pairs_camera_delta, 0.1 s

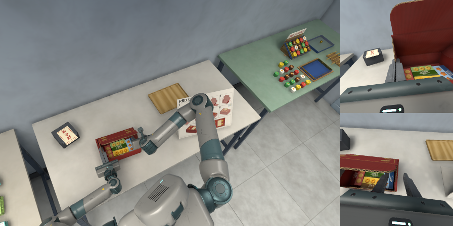R -199 150 1448, -36 -8 93, 91 -25 33, 51. L -411 223 1407, -45 -64 62, 89 -32 32, 2. Base. Camera 1438, 12 -55 -83

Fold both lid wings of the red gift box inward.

R: position x=+0 y=+0 z=+0 grip=+9 | L: position x=+0 y=+0 z=+0 rotation rx=+0.3 ry=+0.2 rz=+0.2 grip=-2 | base forward=+0 left=+0 turn_left=+0.0
